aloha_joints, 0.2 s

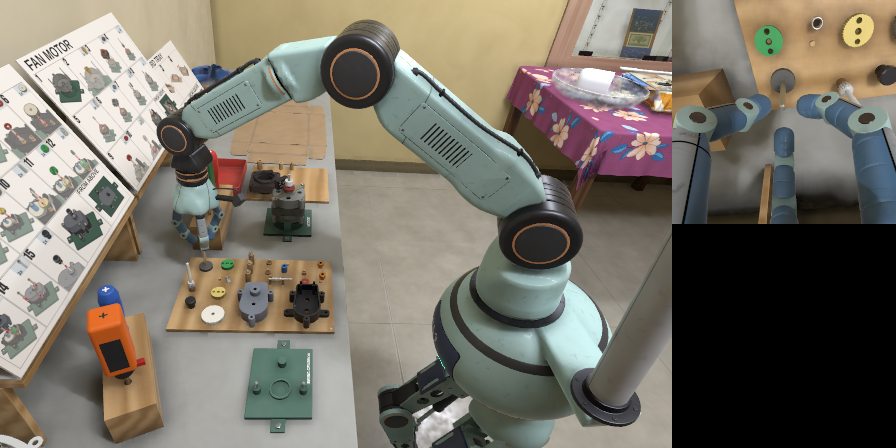R joints 17 43 73 3 56 -69, 568 -183 86, 0 0 -100, 63 77 0, 25, tips 0 -20 147, 17 10 147, -17 10 147. Torso joints 276. Base. Camera 357 527 671, -9 -80 -60, -100 5 8
[0.303, 0.756, 1.282, 0.046, 0.976, -1.211, 0.17, 0.000, -0.020, 0.147, 0.017, 0.010, 0.147, -0.017, 0.010, 0.147, 0.276, 0.000, 0.000, 0.000]

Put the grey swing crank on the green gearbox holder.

[0.303, 0.782, 1.280, 0.047, 0.952, -1.212, 0.17, 0.000, -0.021, 0.147, 0.018, 0.010, 0.147, -0.018, 0.010, 0.147, 0.276, 0.000, 0.000, 0.000]
